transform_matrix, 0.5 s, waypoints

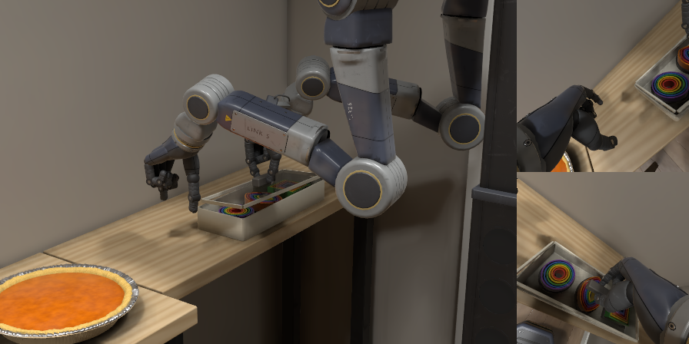R 416 -24 83, -6 3 -100, 100 -3 -6, 5, tips 15 33 124, 16 61 126, 7 45 63, -10 43 56, -22 42 51. L 433 222 102, 0 0 -100, -98 20 0, 48, tips 15 -4 124, 15 -90 125, 6 -44 74, -10 -40 66, -21 -39 60. Base. Camera -519 1290 611, 56 -77 -31, -81 -58 -1
right matrix: 0.027 0.998 -0.056 0.416 0.999 -0.025 0.032 -0.024 0.030 -0.057 -0.998 0.083; gripper: 0.005; thumb: 0.015 0.033 0.124; index: 0.016 0.061 0.126; middle: 0.007 0.045 0.063; ring: -0.010 0.043 0.056; little: -0.022 0.042 0.051
left matrix: -0.201 -0.980 0.001 0.433 -0.980 0.201 0.003 0.222 -0.003 -0.001 -1.000 0.102; gripper: 0.048; thumb: 0.015 -0.004 0.124; index: 0.015 -0.090 0.125; middle: 0.006 -0.044 0.074; ring: -0.010 -0.040 0.066; little: -0.021 -0.039 0.060
base: 0.000 0.000 0.000

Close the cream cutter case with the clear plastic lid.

right matrix: 0.028 0.997 -0.068 0.416 0.999 -0.026 0.024 -0.030 0.022 -0.069 -0.997 0.077; gripper: 0.000; thumb: 0.016 0.046 0.121; index: 0.017 0.050 0.122; ring: -0.010 0.043 0.055
left middle: 0.007 -0.044 0.074; ring: -0.010 -0.040 0.065; little: -0.021 -0.039 0.059
